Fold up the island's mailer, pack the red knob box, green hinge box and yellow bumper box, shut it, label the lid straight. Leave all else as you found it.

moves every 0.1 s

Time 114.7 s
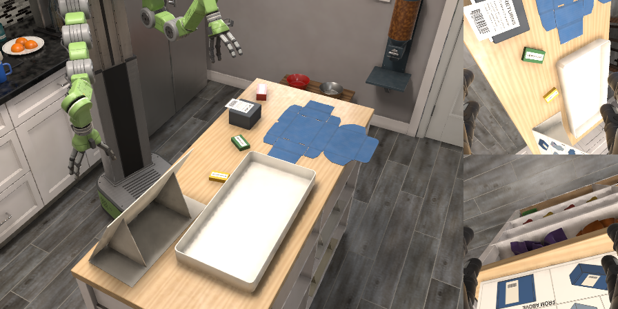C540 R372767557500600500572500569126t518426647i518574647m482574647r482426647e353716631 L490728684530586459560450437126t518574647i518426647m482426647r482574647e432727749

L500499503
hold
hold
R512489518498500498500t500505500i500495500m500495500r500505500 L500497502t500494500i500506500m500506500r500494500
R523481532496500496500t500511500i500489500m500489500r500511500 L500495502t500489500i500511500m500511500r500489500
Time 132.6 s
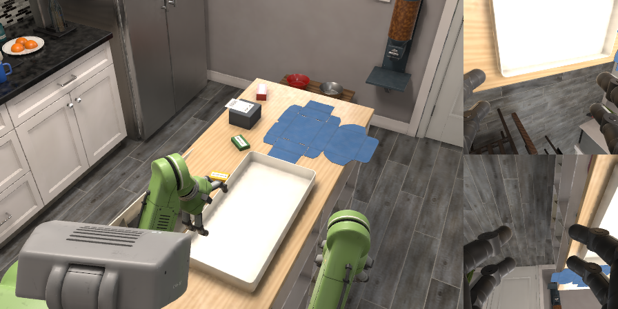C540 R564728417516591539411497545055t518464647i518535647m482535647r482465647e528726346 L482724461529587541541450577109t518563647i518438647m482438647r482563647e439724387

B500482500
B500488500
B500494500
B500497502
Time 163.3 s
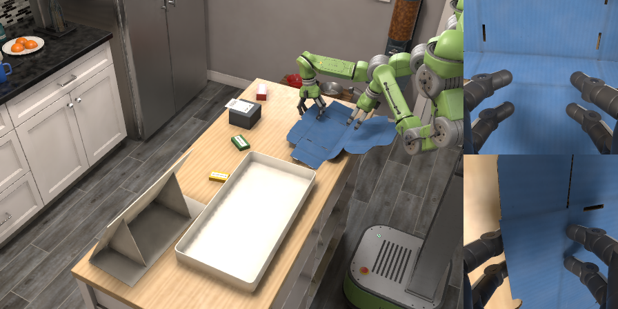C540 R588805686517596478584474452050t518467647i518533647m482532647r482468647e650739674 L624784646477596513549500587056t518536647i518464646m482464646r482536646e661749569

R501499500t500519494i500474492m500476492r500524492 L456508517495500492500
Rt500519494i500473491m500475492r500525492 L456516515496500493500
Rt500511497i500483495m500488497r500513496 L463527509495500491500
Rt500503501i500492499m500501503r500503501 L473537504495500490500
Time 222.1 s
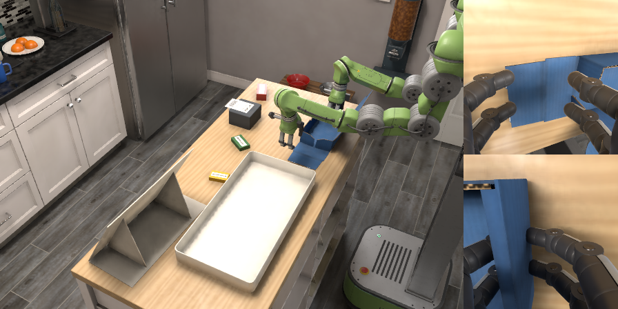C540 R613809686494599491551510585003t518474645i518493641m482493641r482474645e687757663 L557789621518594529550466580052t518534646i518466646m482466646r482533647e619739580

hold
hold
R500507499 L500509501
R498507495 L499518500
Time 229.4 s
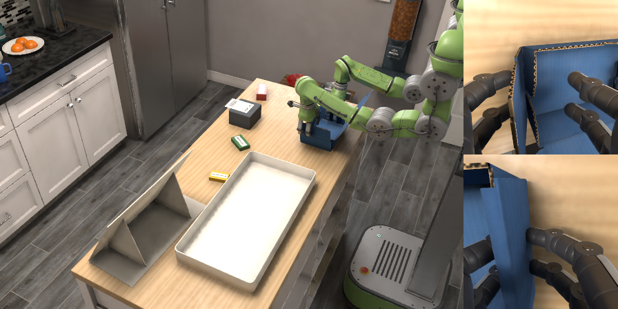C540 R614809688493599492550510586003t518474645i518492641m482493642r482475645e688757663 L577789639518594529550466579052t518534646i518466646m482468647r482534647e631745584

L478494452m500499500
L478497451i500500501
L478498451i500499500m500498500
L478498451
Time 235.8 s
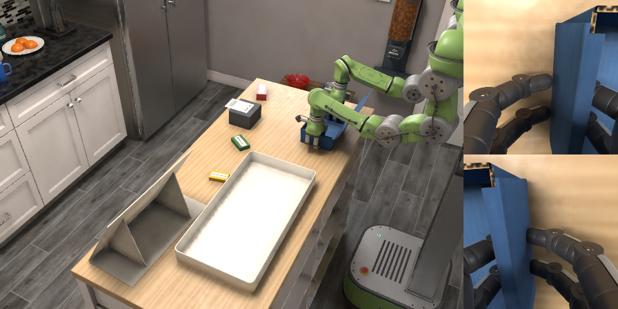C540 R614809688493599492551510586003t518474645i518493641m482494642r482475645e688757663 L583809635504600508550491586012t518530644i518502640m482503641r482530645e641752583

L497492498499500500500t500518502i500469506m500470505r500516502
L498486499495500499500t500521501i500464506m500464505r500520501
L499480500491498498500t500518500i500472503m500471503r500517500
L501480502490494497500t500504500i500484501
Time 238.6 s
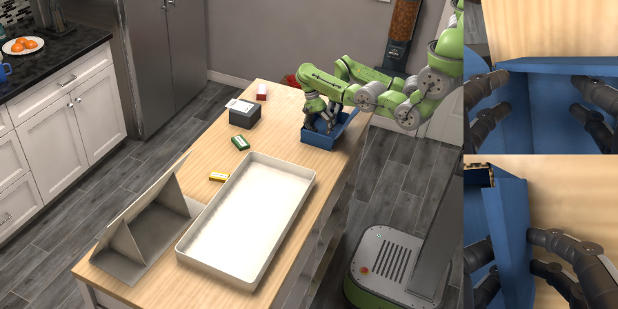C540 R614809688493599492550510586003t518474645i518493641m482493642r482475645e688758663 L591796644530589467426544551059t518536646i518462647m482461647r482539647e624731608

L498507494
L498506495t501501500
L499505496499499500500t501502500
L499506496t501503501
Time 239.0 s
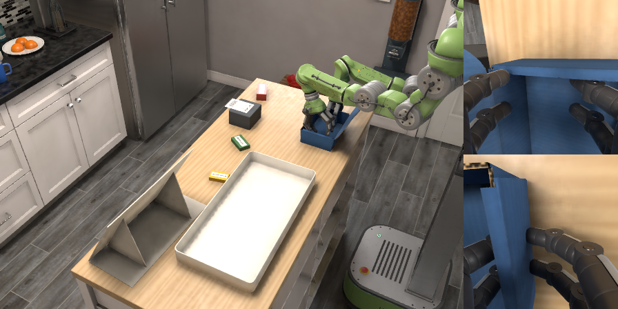C540 R614809688493599492551510586003t518474645i518492640m482493642r482475645e688758663 L591797644530589466426544550058t518536646i518462647m482461647r482539647e624731608

L499508496t501504501
L499509496t501504501
L499508496t501505501
L499509495
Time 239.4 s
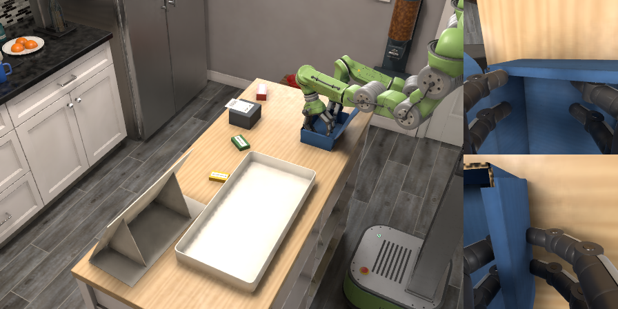C540 R614809688493599492551510586003t518474645i518493640m482493642r482475645e687758663 L591798644530589466426544550060t518536646i518460646m482461647r482539647e624731609

L499510495t501506501
L500510495t501506501
Lt501507501
Li500504502
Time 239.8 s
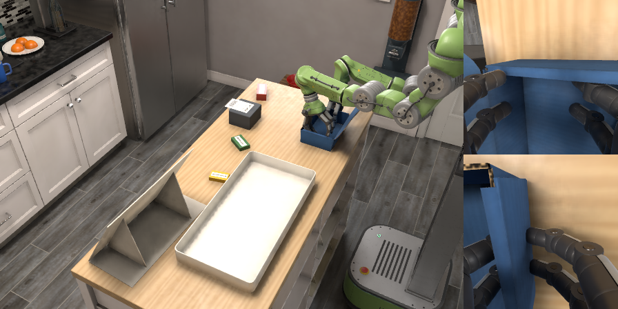C540 R614809688493599492551510586003t518474645i518493640m482493642r482475645e687758663 L591799644531589465426545550063t518538647i518458645m482461647r482539647e623731609

Lt501507501
Li500505502
Li500505502
Rt501519494i500481487m500479485r500528489
Rt501515496i500484491m500483489r500523492 L500509494502501500500t501505500i500505502
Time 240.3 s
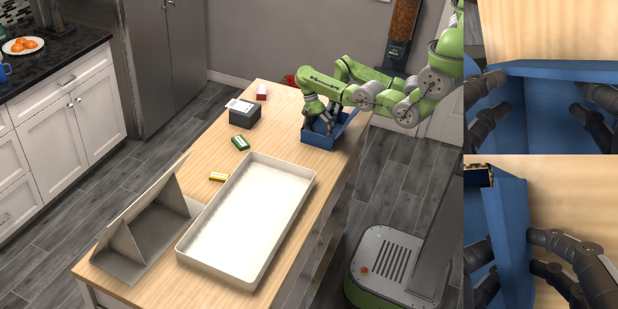C540 R614809688493599492551510586003t518474645i518493641m482493642r482475645e687758663 L591799644531588465426546550064t518539647i518459646m482461647r482539647e623731610

Rt500513497i500487493m500485491r500520494 L500510493502502499500i500506502
Rt500512497i500489494m500487492r500518494 L499510493503503499500t501505499
Rt500511497i500491495m500489494r500516495 L499511492503503499500t501503499
Rt500510497m500490494r500515495 L499512492t501501499i500508502
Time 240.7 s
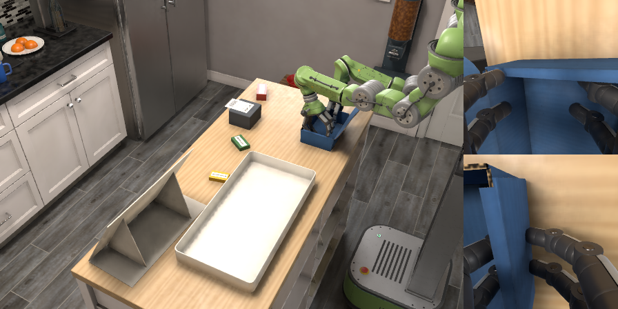C540 R614809688493599492551510586004t518473646i518492641m482493642r482474645e687758663 L591799644532588465429547552071t519543646i518456646m482461647r482539647e622731610

Ri500493497m500491495r500515496 L500513492i500510502
Rt500509498r500514496 L500515493t500499500i500512502
Ri500494497m500492496 L501516492i500513502
L501516492i500515501
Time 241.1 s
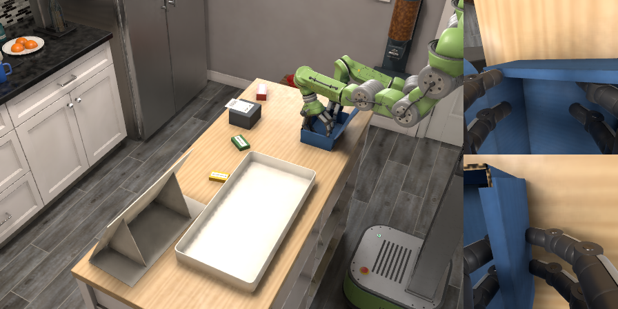C540 R614809688493599492551510586004t518473646i518492641m482493642r482473645e687758663 L591799644532588465429547552070t519541646i518455647m482461647r482539647e622731610

Lt500500501i500516501
Rt500509498i500494498m500493496r500513497 Li500518501
Li500519501
Li500520500
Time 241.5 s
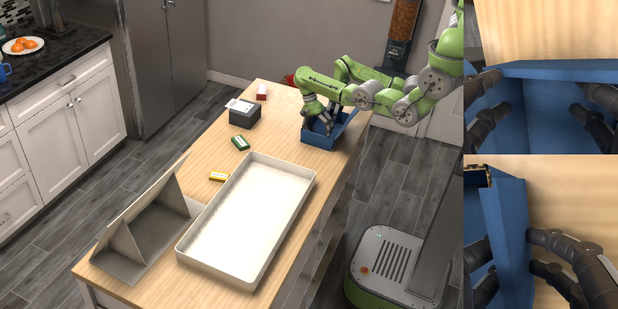C540 R614809688494599492551510586004t518473646i518492641m482493642r482473645e687758663 L590799644532588465429547552070t519540647i518454647m482461647r482539647e622731610

Ri500494497 Li500522500
L502513492t500499500i500523500
L503501494i500524500
L503488496i500525499
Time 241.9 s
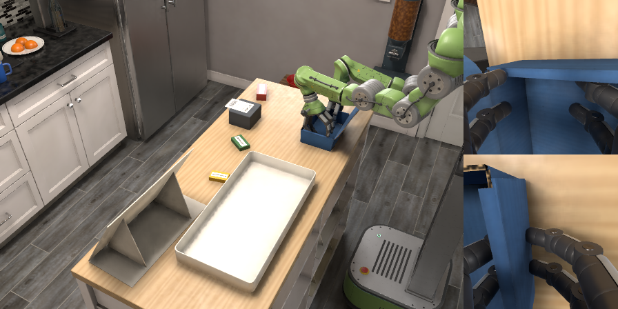C540 R614809688494599492551510586004t518473645i518492641m482493641r482473645e687758663 L591798643532588465429547552063t518541647i518462648m482461647r482539647e622730610

L502477499503502501500i500522498
L501472501504504501500t500498499i500507498
L499479498510513501500t500498499i500489500
L497490495517523500500i500484501
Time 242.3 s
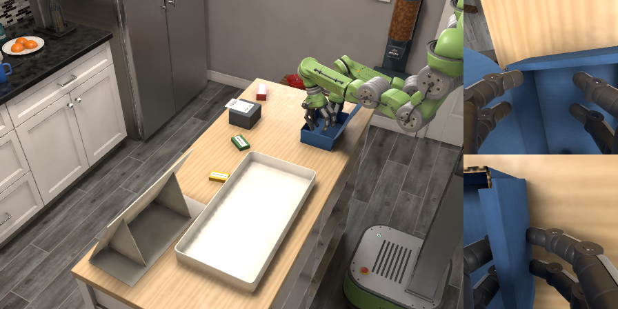C540 R614809688494600492551510586004t518473645i518493641m482494642r482474645e687758663 L591789643527592470436540565050t518538646i518472646m482461647r482539647e626725607

L496496492520528500500t500501500i500486501
L495497491521529500500t500501500
L495499491521529499500
L495500493520530500500
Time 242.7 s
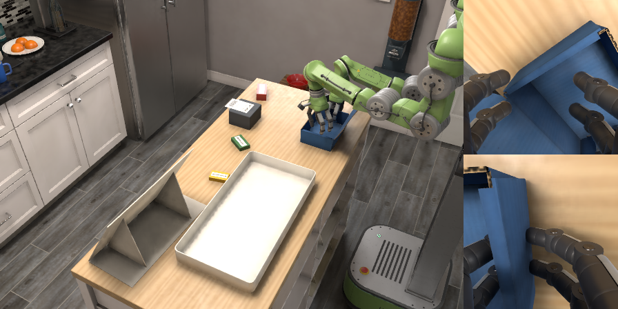C540 R614809688494600492551510586004t518473645i518493641m482494642r482474645e687758663 L589788640518598490471515594061t518539646i518462647m482461647r482539647e633730595

L496502494515531502500i500499500
L497503496511533505500
L498505497509534506500
L499506497508534507500e513511488
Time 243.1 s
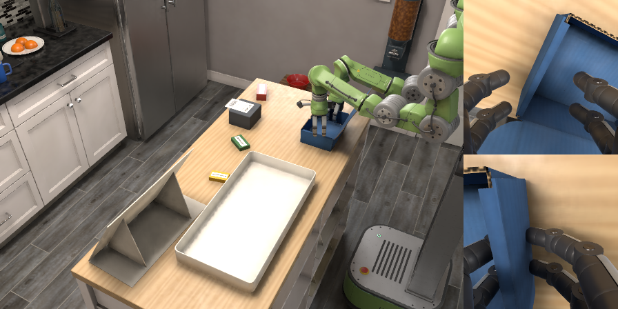C540 R614809688494600492551510586004t518473645i518493641m482494642r482474645e687758663 L587789639509600500518498598062t518539646i518461647m482461647r482539647e638733589

Re500500499 L499509497508532507500
L500512498507528506500e511514489
Re501498499 L500520499504517503500e506518493
Re501498499 L500530499501506501500t500497500i500503500m500503500r500497500e503521497
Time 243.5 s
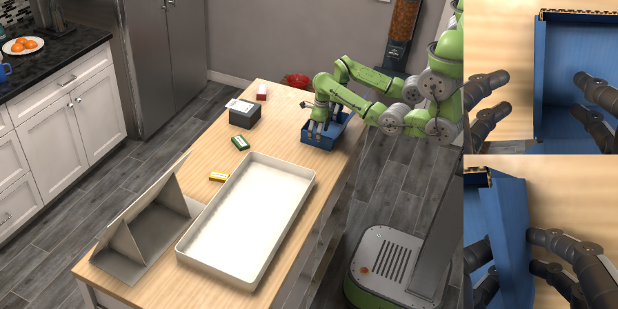C540 R614809688494600492551510586004t518473646i518493641m482494642r482474645e687758663 L587796639504600506549493587062t518539646i518461647m482461647r482539647e642739584

L499533500t500495500i500505500m500505500r500495500
L500533500r500495500
L501521500t500495500i500505500m500505500r500495500
Lt500496500i500505500m500505500r500495500
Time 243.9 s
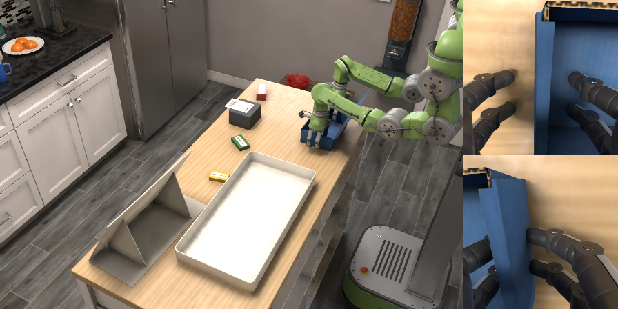C540 R614809688494600492551510586004t518473646i518493641m482494642r482474645e687757663 L587807639504600506549493587051t518533646i518467647m482467647r482534647e642745584

L500500500t500495500i500505500m500505500r500495500
L500500499t500496500i500505500m500505500r500495500
Lt500496500i500505500m500505500r500495500
Lt500496500i500505500m500505500r500495500
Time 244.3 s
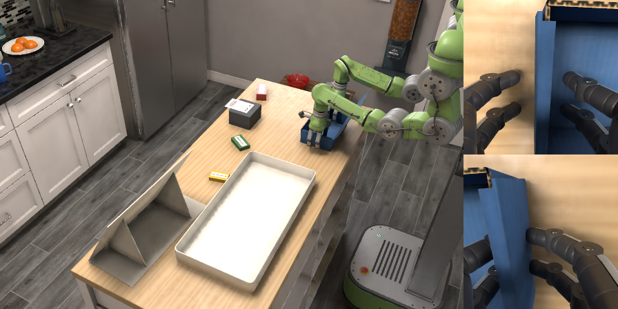C540 R614809688494600492551510586004t518473646i518493641m482494642r482474645e687757663 L587807639503600506549493587040t518528646i518472647m482472647r482528647e642745584

L500500500t500496500i500505500m500505500r500495500
Lt500496500i500505500m500505500r500495500
Lt500496500i500505500m500505500r500495500
Lt500496500i500505500m500505500r500495500
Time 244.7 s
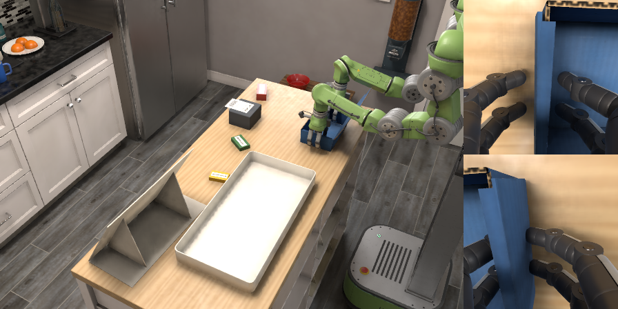C540 R614809688494600492551510586004t518473646i518493641m482494642r482474645e687757663 L587807639503600506549493587029t518523646i518478647m482478647r482522647e642745584

Lt500496500i500505500m500505500r500495500
Lt500496500i500505500m500505500r500495500
L500503500t500496500i500505500m500505500r500495500
L500505500t500496500i500505500m500505500r500495500
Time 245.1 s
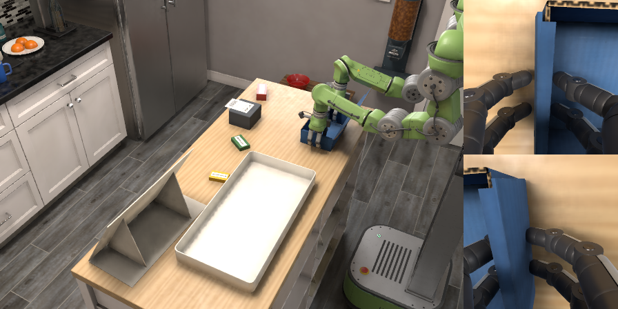C540 R614809688494600492551510586004t518473646i518493641m482494642r482474645e687757663 L587808639503600506549493587018t518518646i518484647m482484647r482516647e642745584

L500506500t500496500i500505500m500505500r500495500
L500506500t500496500i500505500m500505500r500495500
Lt500496501i500506500m500505500r500495500
L501502500t500496501i500501500m500500499r500495500
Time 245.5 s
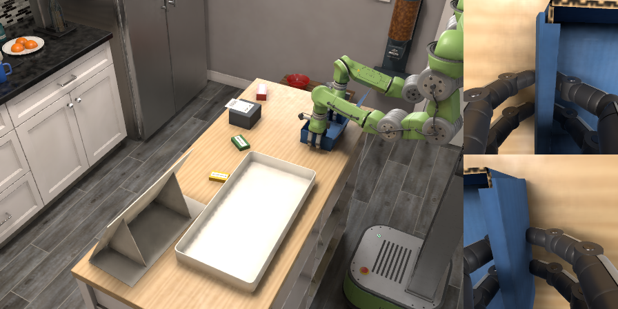C540 R613809688494600492551510586004t518473646i518493641m482494642r482474645e687757663 L587809639503600506549493587010t519513647i518488648m482487647r482512647e642746584

L501501500t500495500i500500499m500500499r500497499
Lt500494499r500499499
Rt500506499i500496498m500494498r500509498 Lt500498499i500503499m500502500r500497499
R502506500t500502499i500498499m500498499r500503499 L500502499t500495498i500512496m500510497r500490497
R502505501t500499500i500501500m500501500r500499500 L500503499t500490495i500519492m500517493r500483493
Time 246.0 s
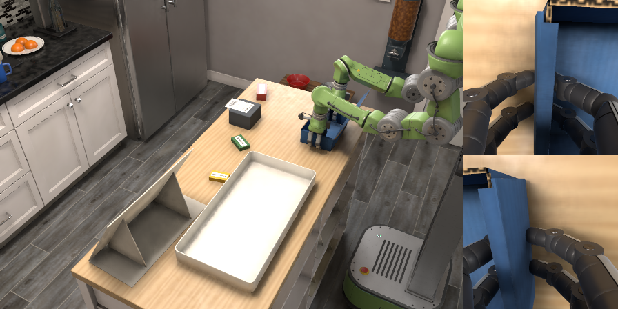C540 R614809688494600492551510586005t518472646i518493641m482494642r482473645e687757663 L587809639503600506549493587007t519510647i518487647m482487647r482509646e642746584

R502504501t500499500r500499500 Lt500487493i500523489m500521490r500480490
R502502502t500499500i500502500m500502500r500499500 L501504500t500487494i500521490
R502498502t500498500i500503500m500503500r500499500 Lm500519491r500481491
R502497502t500495500i500509501m500509501r500495500 L501504499
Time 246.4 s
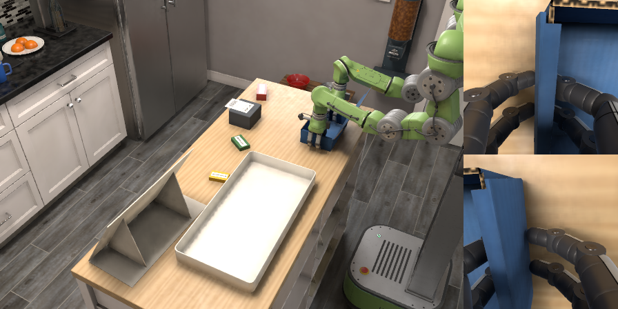C540 R614810689495600492551509586010t518469646i518495641m482495642r482470646e687757663 L587810639503600506549493587004t518509646i518489646m482488646r482508646e642746584

R501496503t500488500i500523504m500523503r500488500
R500494503500500499500t500481500i500535505m500534504r500481500
R499487501501499496500t500482500i500535504m500534504r500481500
R499481499503499492500t501487500i500525502m500524502r500486500
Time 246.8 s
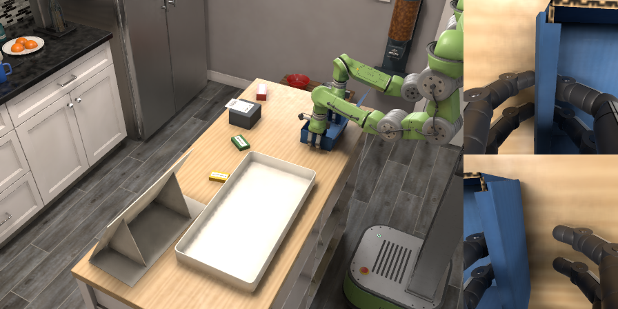C540 R614807690497600493551507586059t518450646i518525646m482526646r482451646e686755664 L587810639503600506549493587004t518509646i518489646m482488646r482508646e642746584

R499480498503502490500m500513501
R499484496501507490500t500508501i500489499m500489499r500508501
R500490496499512490500t500514501i500483498m500483498r500515501
R500494496498515491500t500514500i500484498r500515500
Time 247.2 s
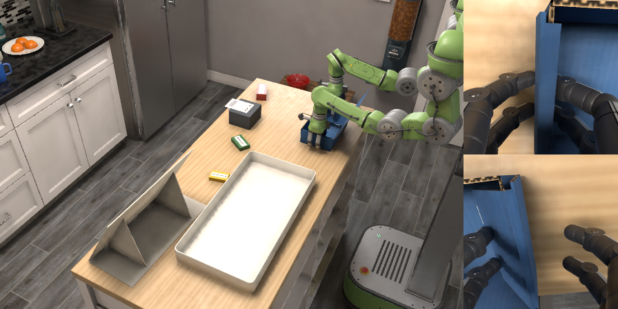C540 R614800688511599494559498581062t519450647i518527646m482527646r482452647e679749665 L587810639503600506549493587004t518509646i518489646m482488646r482508646e642746584

R501496496498517491500
R501495496499518491500t500509500i500517502m500517502e486483505 Le500502500
R501495496500518490500t500510500i500519502r500501500
R500496495501517490500t500510500m500516501
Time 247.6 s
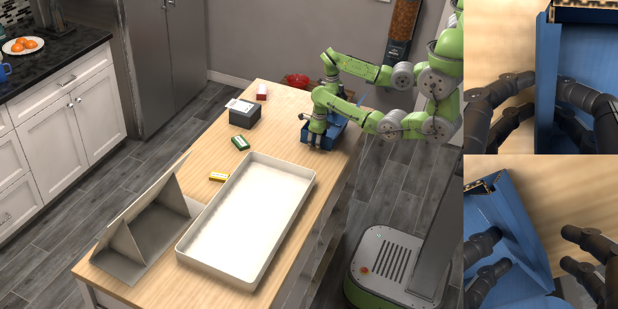C540 R614798686522597489576491565060t518456647i518532647m482532647r482461646e673742667 L587810639503600506549493587004t518509646i518489646m482488646r482508646e642746584

R500497495502517490500t500510500
R499496496503517489500t500509499
R499496496503516489500
R499496495503516490500t500508499
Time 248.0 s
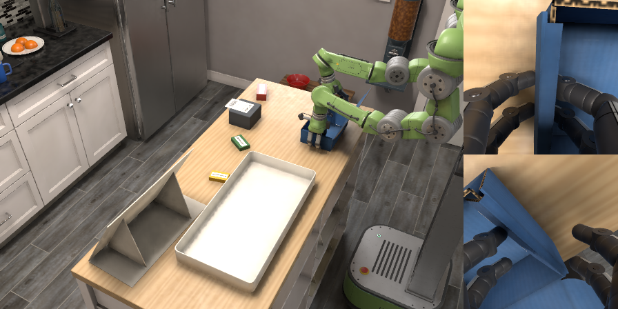C540 R614796684533593485586477545063t518460647i518539647m482539646r482461646e666737668 L587810639503600506549493587004t518509646i518489646m482488646r482508646e643746584

R499497495505517492500
R499498495507518493500
R499498494509517493500
R499498494509517494500
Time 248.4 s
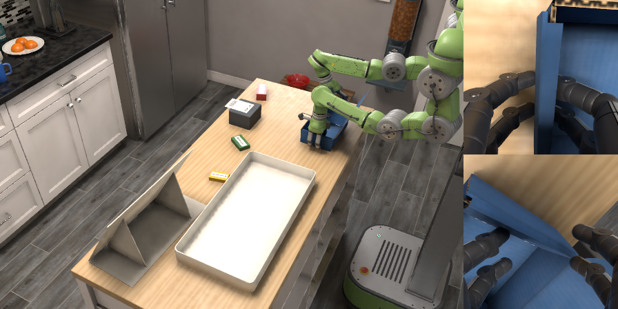C540 R613795681539591485591464521061t518462647i518539647m482539646r482461646e662734668 L587810639503600506549493587004t518509646i518489646m482488646r482508646e643746584

R499499495509517494500t501505499 Lm500520490r500482492
R499500495510517495500t501504499
R498501495511517495500t501503500
R498501495511517496500t501502500
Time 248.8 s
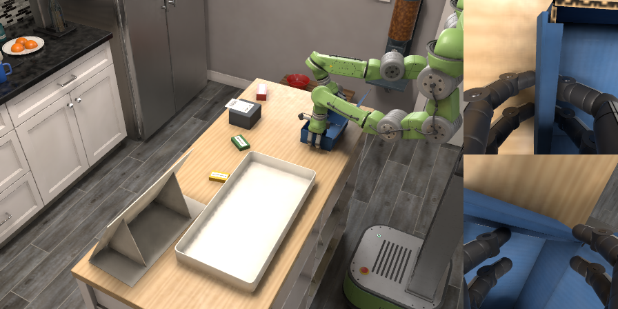C540 R612795679542590487590457493060t518464646i518539647m482539646r482461646e660732667 L587810639503600506549493587004t518509646i518489646m482489646r482508646e643746584

R498502496511517496500
R499503497510516496500t501501500
R500504500508512497500t501501500
R502505502505507499500t501501500
